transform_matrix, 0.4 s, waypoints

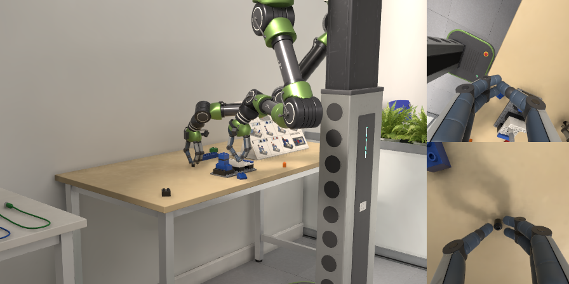R 593 107 808, -1 0 -100, -100 9 1, 17, tips 0 -17 146, 12 17 147, -12 17 147. L 253 193 882, 0 0 -100, 94 35 0, 0, tips 0 6 144, 12 -3 146, -12 -3 146. Base. Camera -1076 1775 1310, 67 -72 -17, -73 -68 0
right matrix: -0.090 -0.996 -0.006 0.593 -0.996 0.090 0.002 0.107 -0.002 0.007 -1.000 0.808; gripper: 0.017; thumb: 0.000 -0.017 0.146; index: 0.012 0.017 0.147; middle: -0.012 0.017 0.147
left matrix: -0.347 0.938 0.001 0.253 0.938 0.347 0.000 0.193 0.000 0.001 -1.000 0.882; gripper: 0.000; thumb: 0.000 0.006 0.144; index: 0.012 -0.003 0.146; middle: -0.012 -0.003 0.146
base: 0.000 0.000 0.000

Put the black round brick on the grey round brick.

right matrix: -0.090 -0.996 -0.005 0.592 -0.996 0.090 0.004 0.106 -0.003 0.005 -1.000 0.804; gripper: 0.001; thumb: 0.000 -0.009 0.146; index: 0.012 0.009 0.147; middle: -0.012 0.009 0.147
left matrix: -0.340 0.940 0.006 0.253 0.940 0.340 0.001 0.192 -0.001 0.006 -1.000 0.882; index: 0.012 -0.001 0.145; middle: -0.012 -0.001 0.145
